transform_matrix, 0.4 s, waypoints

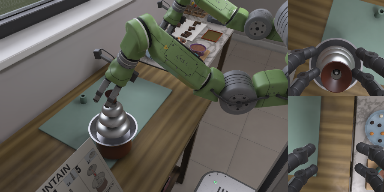R 603 -118 231, 35 5 -94, 15 -99 0, 60, tips 18 -38 147, 18 38 146, -18 38 146, -18 -38 146. L 515 392 259, 41 13 -90, 30 -95 0, 56, tips 18 36 146, 18 -36 147, -18 -33 147, -18 33 147. Base. Camera 106 842 765, 40 -65 -64, -83 -55 5
right matrix: 0.926 0.147 0.349 0.603 0.137 -0.989 0.052 -0.118 0.353 -0.001 -0.936 0.231; gripper: 0.060; thumb: 0.018 -0.038 0.147; index: 0.018 0.038 0.146; middle: -0.018 0.038 0.146; ring: -0.018 -0.038 0.146
left matrix: 0.862 0.303 0.406 0.515 0.274 -0.953 0.131 0.392 0.427 -0.002 -0.904 0.259; gripper: 0.056; thumb: 0.018 0.036 0.146; index: 0.018 -0.036 0.147; middle: -0.018 -0.033 0.147; ring: -0.018 0.033 0.147
base: 0.000 0.000 0.000

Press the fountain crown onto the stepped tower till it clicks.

right matrix: 0.925 0.147 0.351 0.603 0.137 -0.989 0.051 -0.118 0.355 0.001 -0.935 0.231
left matrix: 0.858 0.303 0.415 0.513 0.272 -0.953 0.134 0.390 0.436 -0.002 -0.900 0.290; gripper: 0.053; thumb: 0.018 0.035 0.146; index: 0.018 -0.035 0.147; middle: -0.018 -0.034 0.147
